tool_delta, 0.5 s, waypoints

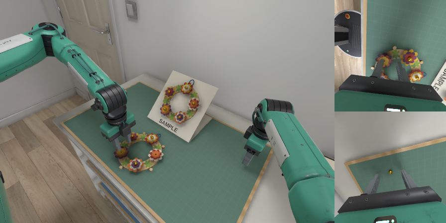R 306 525 370, 0 100 0, -69 0 -72, 64. L -161 514 414, 1 100 0, 64 0 77, 38. Base. Camera 574, 1 65 76, 100 -1 0

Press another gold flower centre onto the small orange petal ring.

R499500500500500500500 L550638494500490498500 B500500500
